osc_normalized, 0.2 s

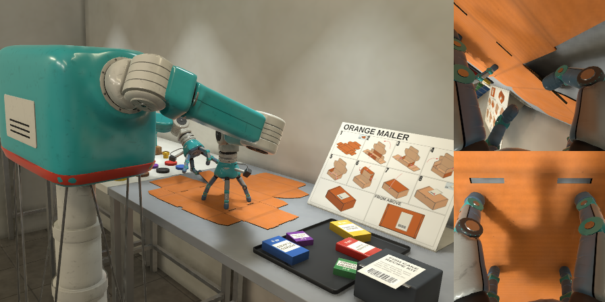R 454 -108 12, 1 0 -100, -70 71 0, 126, tips 0 -73 123, 74 0 123, 0 73 123, -73 0 123. L 552 108 48, -1 -73 -68, 0 68 -73, 45, tips 0 29 109, 94 0 111, 0 -29 111, -95 0 110. Base. Camera -454 -991 448, 70 68 -21, 71 -71 4

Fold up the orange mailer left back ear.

[0.000, 0.000, 0.000, 0.000, 0.000, 0.000, -0.88, 0.000, 0.000, 0.000, 0.000, 0.000, 0.000, 0.000, 0.000, 0.000, 0.000, 0.000, 0.000, 0.002, -0.034, 0.084, -0.107, -0.004, 0.011, 0.34, 0.000, 0.000, 0.000, 0.000, 0.000, 0.000, 0.000, 0.000, 0.000, 0.000, 0.000, 0.000, 0.000, 0.000, 0.000]
